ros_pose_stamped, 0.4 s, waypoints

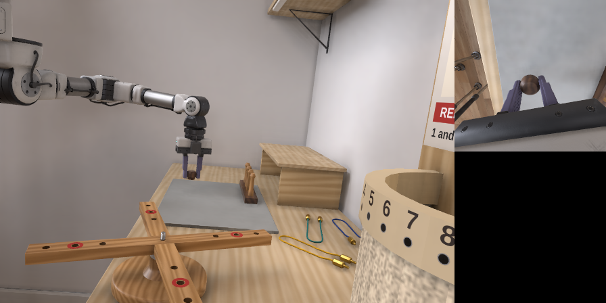R 736 -52 66, 0 1 -100, 96 -26 0, 32. Base. Camera 247 -1033 331, 53 83 -16, 85 -52 9
pose: {position: {x: 0.7364, y: -0.0517, z: 0.0661}, orientation: {x: -0.795, y: -0.607, z: -0.003, w: 0.002}}
gripper: {position: 0.0324}
base: {forward: 0.0000, left: 0.0000, turn_left: 0.000}

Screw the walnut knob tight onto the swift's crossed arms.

pose: {position: {x: 0.6594, y: -0.1772, z: 0.0968}, orientation: {x: -0.833, y: -0.553, z: -0.004, w: -0.001}}
gripper: {position: 0.0213}
